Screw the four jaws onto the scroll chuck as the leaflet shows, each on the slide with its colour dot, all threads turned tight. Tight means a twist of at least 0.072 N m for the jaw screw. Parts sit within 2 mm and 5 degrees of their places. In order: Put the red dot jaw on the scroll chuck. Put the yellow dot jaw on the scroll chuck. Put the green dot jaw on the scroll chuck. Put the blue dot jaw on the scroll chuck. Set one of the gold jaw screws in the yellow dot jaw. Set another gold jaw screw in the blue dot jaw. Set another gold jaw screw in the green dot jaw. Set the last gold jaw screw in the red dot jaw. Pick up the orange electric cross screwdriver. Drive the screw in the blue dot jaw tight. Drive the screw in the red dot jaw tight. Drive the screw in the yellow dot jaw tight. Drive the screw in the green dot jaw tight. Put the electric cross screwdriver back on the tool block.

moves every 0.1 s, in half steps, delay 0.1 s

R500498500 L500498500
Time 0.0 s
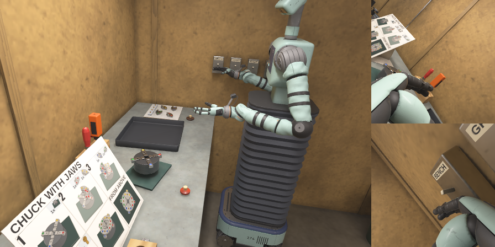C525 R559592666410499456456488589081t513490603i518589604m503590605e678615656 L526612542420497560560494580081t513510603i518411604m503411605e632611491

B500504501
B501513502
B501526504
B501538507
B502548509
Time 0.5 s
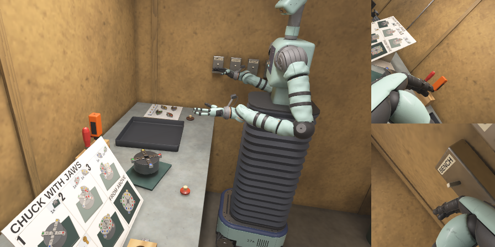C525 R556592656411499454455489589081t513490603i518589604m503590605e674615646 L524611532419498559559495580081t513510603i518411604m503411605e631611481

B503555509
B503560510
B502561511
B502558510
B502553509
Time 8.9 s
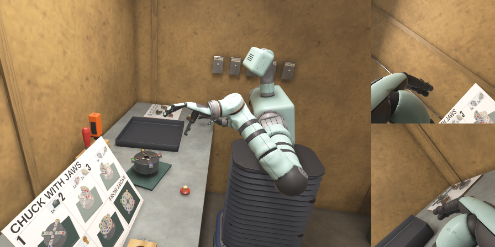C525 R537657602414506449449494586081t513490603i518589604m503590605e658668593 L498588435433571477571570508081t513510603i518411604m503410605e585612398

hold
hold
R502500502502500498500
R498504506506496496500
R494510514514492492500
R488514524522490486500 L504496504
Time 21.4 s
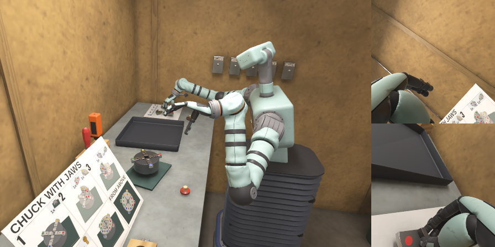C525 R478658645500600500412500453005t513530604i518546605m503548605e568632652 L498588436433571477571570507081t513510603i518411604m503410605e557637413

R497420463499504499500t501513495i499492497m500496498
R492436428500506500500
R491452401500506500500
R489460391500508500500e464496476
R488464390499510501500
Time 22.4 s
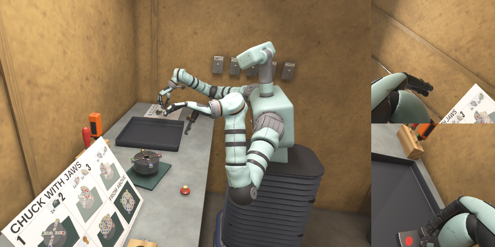C525 R473633596500600501405501468004t512530604i517546605m503547605e548620639 L498588436433571477571570508081t513510603i518411604m503410605e557637413

R491466390497510500500e446480432
R489464391497508500500
R489466394500506500500
R491468401501506501500
R494472415499504501500
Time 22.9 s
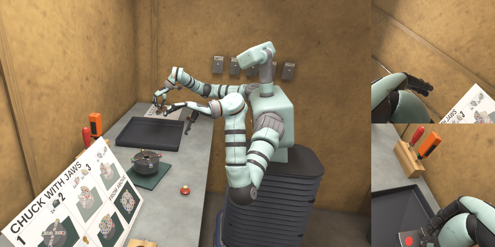C525 R470624565501600500403501477004t512530604i517546605m503547605e535612619 L498588435433571477571570508081t513510603i518411604m503410605e557637413

R497480441499502501500
R498486467
R501492490
hold
hold
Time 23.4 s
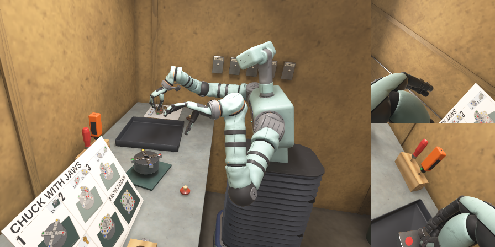C525 R468621553500600500402500478004t512530604i517546605m503547605e532609612 L498588435433571477571570508081t513510603i518411604m503410605e557637413

hold
hold
hold
Rt502513496i500492497m501497499
R504496504
hold
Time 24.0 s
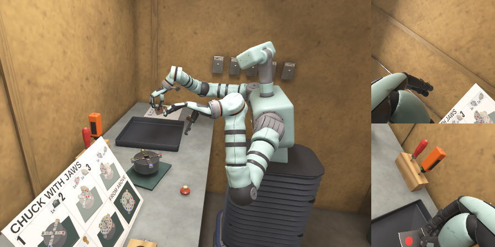C525 R468621554500600500402500478004t512530604i518546605m504548605e532609612 L498588435433571477571570508081t513510603i518411604m503410605e557637413

hold
hold
B501500504
B503500517
B506500534
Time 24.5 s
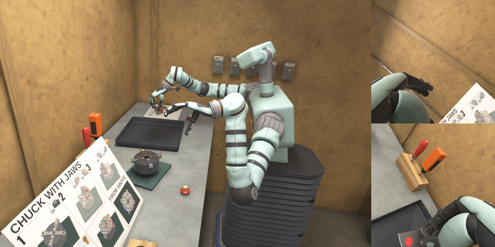C525 R468621551500600500403500476004t512530604i518546605m504548605e530609611 L500588433433571476571570509081t513510603i518411604m503410605e559637411

B509499548
B511499553
B510500550
B507500538
B504500520
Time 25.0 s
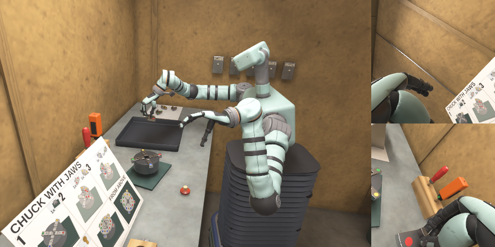C525 R461622523500600500409500459004t512530604i518546605m504548605e512609594 L513589413439571465568570522081t513510603i518411604m503410605e576637403

hold
hold
hold
hold
hold
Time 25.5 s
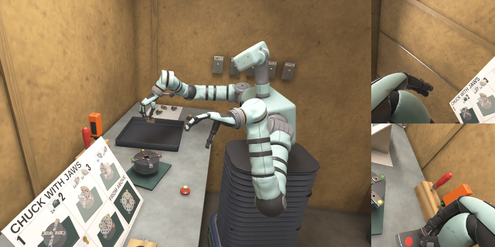C525 R461621522500600500409500458004t512530604i518546605m504548605e511609593 L515588412439571464568570522081t513510603i518411604m503410605e577637402

hold
hold
hold
E511501
E534502
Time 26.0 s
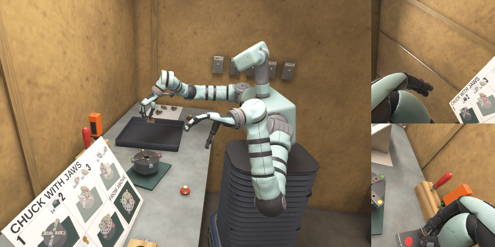C525 R461621522500600500409500458004t512530604i518546605m504548605e511609593 L515588412439571464568570522081t513510603i518411604m503410605e577637402

E566505
E598507
E623509
E637510
Rt503513496i499491497 E638510
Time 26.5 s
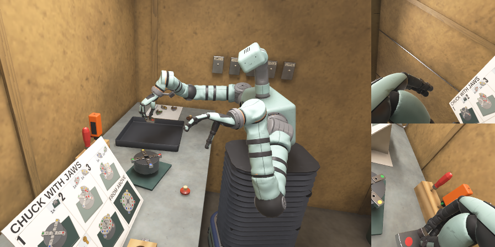C525 R461621522500600500409500458004t512530604i518546605m504548605e511609593 L515588412439571464568570522081t513510603i518411604m503410605e577637402

E626509
E602507
E569505
hold
hold
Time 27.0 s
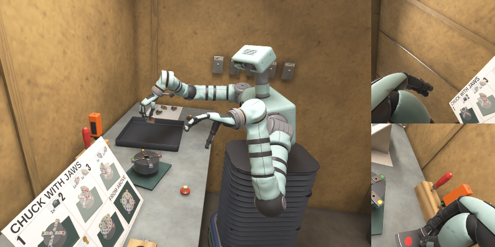C525 R461621522500600500409500458004t513530605i518546606m504548605e511609593 L515588412439571464568570522081t513510603i518411604m503410605e577637402

hold
hold
hold
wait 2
R508496486
R512498465
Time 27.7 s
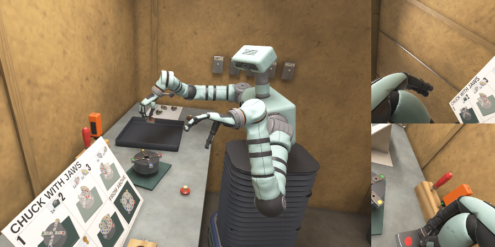C525 R461621520500600500409500458004t513530605i518546606m504548605e511609591 L515588412439571464568570522081t513510603i518411604m503410605e577637402

R518500441500502500500
R525502420501504498500
R528500406501506498500
R530502398500508500500
R528516402500508500500
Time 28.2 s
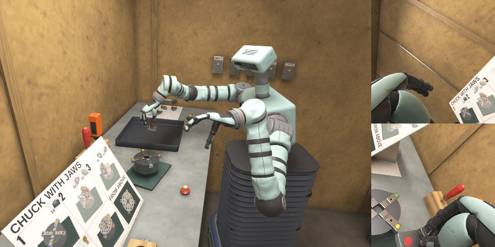C525 R467623497502600501407502463004t513530605i518546606m504548605e512605571 L515588412439571464568570522081t513510603i518411604m503410605e577637402

R527530412500506500500
R521550436
R513564464497502501500
R506556485
R503538499
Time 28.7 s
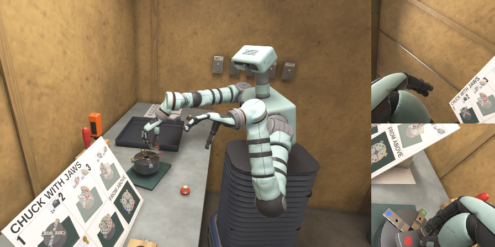C525 R471637481502600501406502466004t513530605i518546606m504548605e517610558 L515588412439571464568570522081t513510603i518411604m503410605e577637402

R504518502500500500500
hold
hold
hold
R502508505
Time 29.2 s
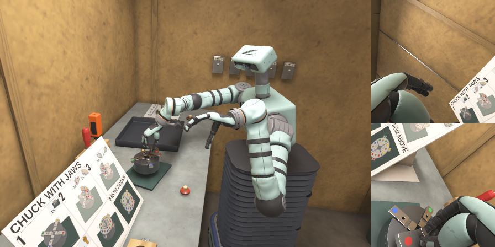C525 R471640481502600501406503466004t513530605i518546606m504548605e517611558 L515588412439571464568570522081t513510603i518411604m503410605e577637402

R502520505497500501500
R503520504
R504514502
R504510502
R505506503
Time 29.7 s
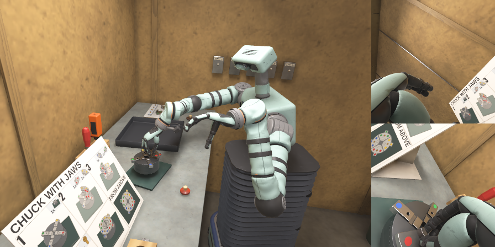C525 R471646481502600500406502466004t513530605i518546606m504548605e517615559 L515588412439571464568570522081t513510603i518411604m503410605e577637402

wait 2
R501498503t502510497i499493497m500498499
Rt501503499i500498499m500499500
R503498504t500499500i500501500m500501500
Rt500499500i500502500m500502500
Rt500498500i500502500m500502500
Rt500498500i500502500m500503500
Rt500494500i500507500m500506500
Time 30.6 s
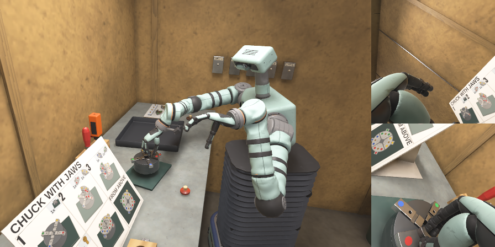C525 R471647481502600500406502466009t513528605i518548606m504550605e517615560 L515588412439571464568570522081t513510603i518411604m503410605e577637402

Rt500493500i500508500m500509500
Rm500508500
Rt500496500m500502500
R504494502t500497499i500501500
R504484502t500499499
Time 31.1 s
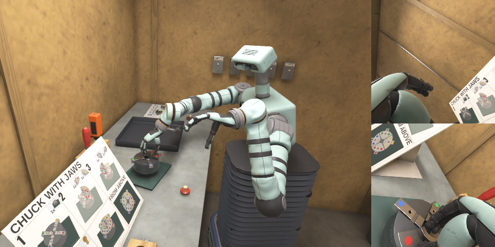C525 R471646481502600500406502466023t513521605i518556606m504557605e517615560 L515588412439571464568570522081t513510603i518411604m503410605e577637402

R503472504t500502500m499499500
R501458503
R503446504
R504428514501498507500m500499500
R503416529501498514500
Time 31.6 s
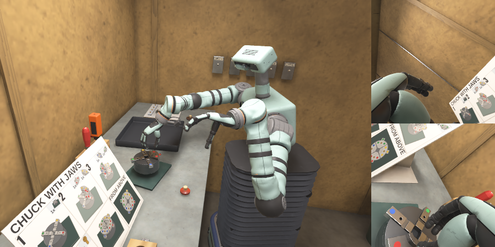C525 R471634482500600500406500465021t513522605i518556606m503556605e516609560 L515588412439571464568570522081t513510603i518411604m503410605e577637402

R499426561500500521500
R497444594501502528500
R498456610503500533500
R499460615503500540500
R499462615504506548500e498508610
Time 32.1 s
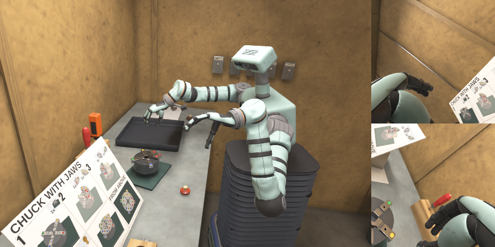C525 R469618507470595501411472465021t513523605i518556606m503555605e511609584 L515588412439571464568570522081t513510603i518411604m503410605e577637402

R500464614502510551500e506508608
R500466614499512549500
R497468614495514547500
R496466616490518544500
R496466616486520538500e538510593
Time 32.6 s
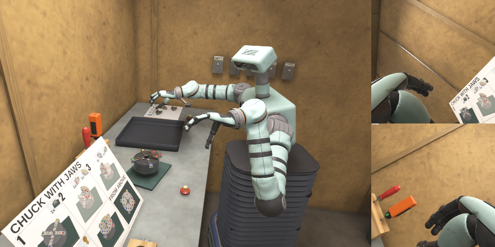C525 R468608538431572504429433477021t513523605i518556606m503555605e516613614 L515588412439571464568570522081t513510603i518411604m503410605e577637402

R496464614483520532500e543502589
R494464613480520525500e547500582
R493464614477522517500e550494577
R492462616476520510500e555484575
R493462614479516505500e561474572
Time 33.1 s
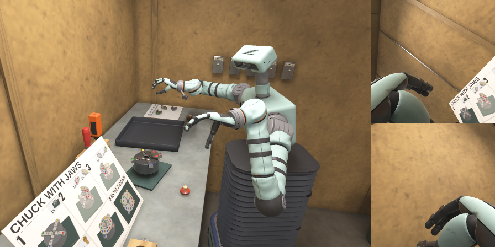C525 R465598569418557506443418504021t513523605i518556606m503555605e531611637 L515588412439571464568570522081t513510603i518411604m503410605e577637402

R493462614481514501500e570464569
R494462608486512501500e573456562
R495466597490510501500
R497474573493506501500
R498482546496504500500
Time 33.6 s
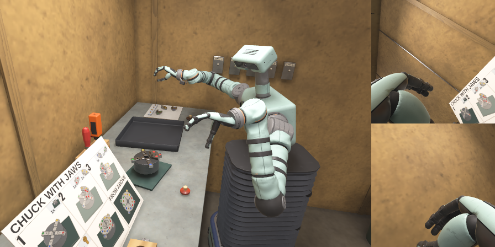C525 R464589596418557506445419520021t513523605i518556606m503555605e550600653 L515588413439571464568570522081t513510603i518411604m503410605e577637402

R499488522
R502494505
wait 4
R503498499
hold
hold
